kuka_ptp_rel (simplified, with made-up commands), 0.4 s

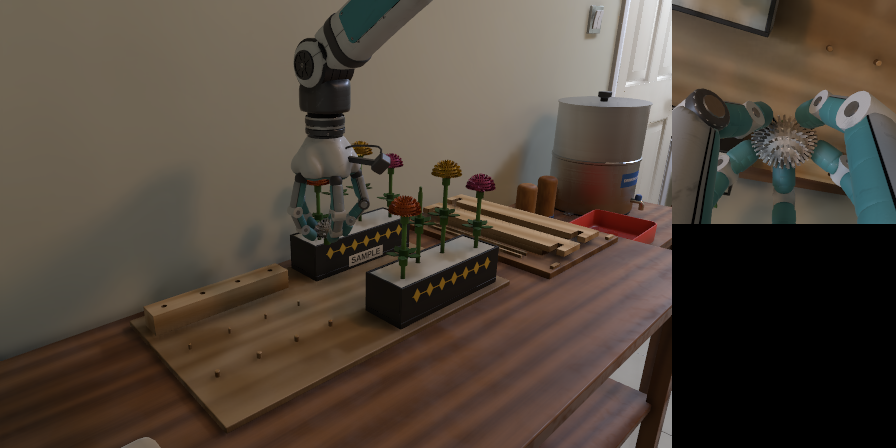R joints 16 51 72 0 57 -49, 697 -186 147, 1 0 -100, 85 53 1, 38, tips 0 -27 146, 26 -8 146, 17 24 146, -15 20 145, -27 -8 146. Torso joints 702. Base. Camera 278 477 441, 49 -80 -34, -86 -51 -2

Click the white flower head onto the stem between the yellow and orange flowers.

PTP_REL {A1 4.49, A2 -11.22, A3 8.82, A4 -0.43, A5 2.35, A6 -5.81}
GRIP(22.6)
SET_ring({ring_x -1.2, ring_y 2.3, ring_z 0.4})
SET_little({little_x 0.7, little_y -1.2, little_z 0.2})
